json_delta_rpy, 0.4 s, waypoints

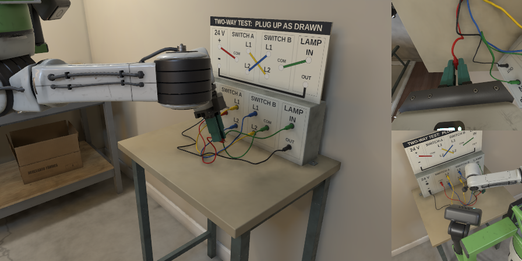R 813 -119 123, 7 -35 -94, 98 22 0, 12. Base. Camera 249 -712 499, 58 71 -40, 77 -63 -2

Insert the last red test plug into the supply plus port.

{"arm": {"position": {"x": 53.4, "y": 88.9, "z": 15.0}, "rotation": {"roll": 0.2, "pitch": -0.2, "yaw": 24.0}, "grip": 0.00}, "base": {"forward": -0.1, "left": 0.0, "turn_left": 0.0}}
